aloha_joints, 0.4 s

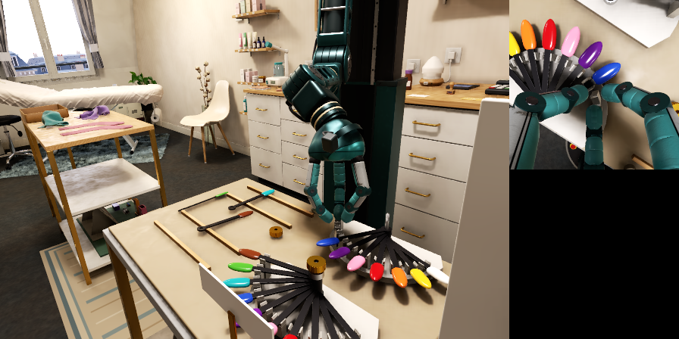R joints -16 6 88 47 -63 100, 471 201 95, 27 18 -95, -13 -97 -22, 16, tips 0 -16 152, 15 9 153, -13 8 152. Torso joints 818. Base. Camera 942 424 377, -71 -61 -35, -63 77 -6
[-0.277, 0.101, 1.534, 0.816, -1.105, 1.745, 0.11, 0.000, -0.016, 0.152, 0.015, 0.009, 0.153, -0.013, 0.008, 0.152, 0.818, 0.000, 0.000, 0.000]

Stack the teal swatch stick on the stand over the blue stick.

[-0.153, 0.078, 1.554, 0.795, -1.386, 0.966, 0.10, 0.000, -0.016, 0.152, 0.013, 0.008, 0.152, -0.014, 0.008, 0.152, 0.818, 0.000, 0.000, 0.000]
